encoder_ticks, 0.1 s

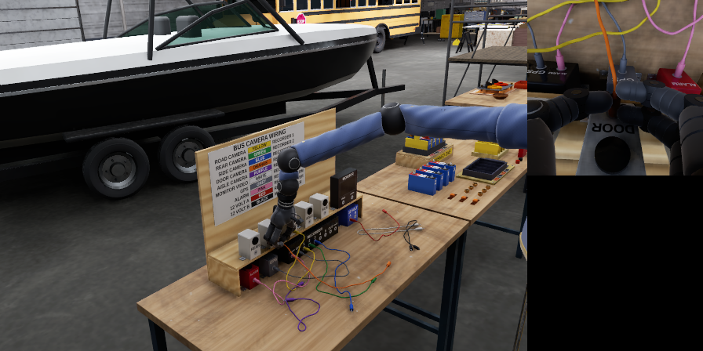R joints 85 40 -100 76 -71 -11 64, 933 -372 145, 18 -9 -98, 47 89 0, 3, tips 0 -14 159, 15 10 158, -15 13 161. Torso joints 908. Base. Camera 553 1134 1012, 26 -90 -35, -97 -26 -5
3014,2501,906,2915,1246,1918,2774,3,0,-14,159,15,10,158,-15,13,161,908,0,0,2048

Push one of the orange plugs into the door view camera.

3015,2503,907,2918,1244,1917,2775,23,0,-24,160,15,22,160,-15,22,160,908,0,0,2048
